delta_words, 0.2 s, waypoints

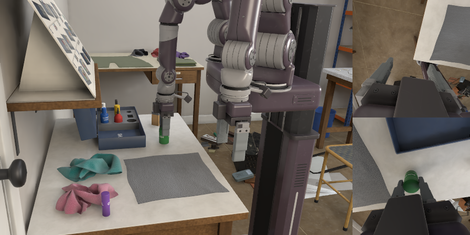R -30 514 1247, -1 100 0, -23 0 97, 40. L 143 352 762, 0 100 0, -24 0 97, 94. Base. Camera 574, 1 35 94, 100 -3 0

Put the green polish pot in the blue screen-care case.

R up 28 tipaway 0 close 3 L away 1 tipaway 0 B500500500
